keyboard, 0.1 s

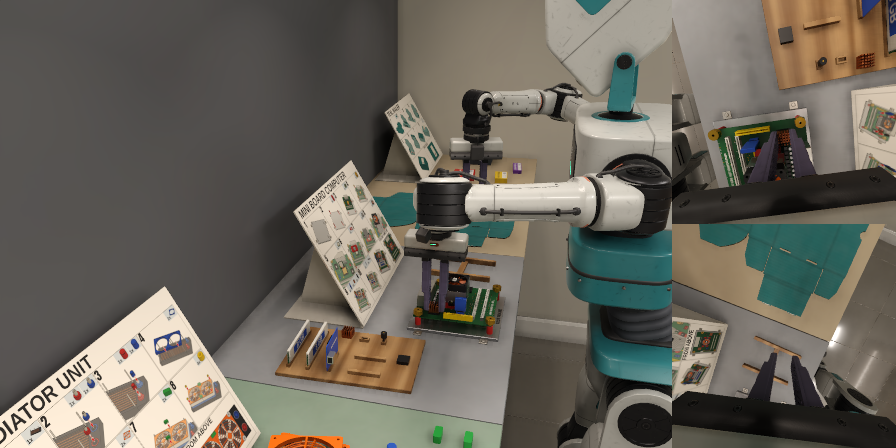R 343 553 1588, 0 100 0, 100 0 -9, 26. L 194 672 1248, 0 100 -1, -95 0 32, 21. Base. Camera 722, -1 36 93, 100 3 0

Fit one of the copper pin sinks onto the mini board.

R> x1 L> f3 x21
